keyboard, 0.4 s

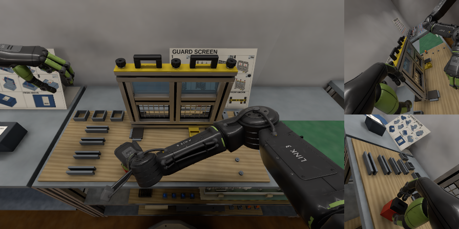R -162 551 246, -12 98 13, -65 -18 74, 37, tips 15 21 125, 24 73 126, 6 73 126, -10 40 67, -21 39 60. L -319 284 364, 32 94 12, -88 34 -32, 43, tips 15 -18 125, 24 -76 125, 6 -75 125, -10 -41 66, -22 -39 60. Base. Head 0 49. Camera 625, 0 75 66, 100 0 0

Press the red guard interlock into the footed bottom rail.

R> f4 x3 thumb 0 3 0 index -1 -3 0 middle 0 -3 0
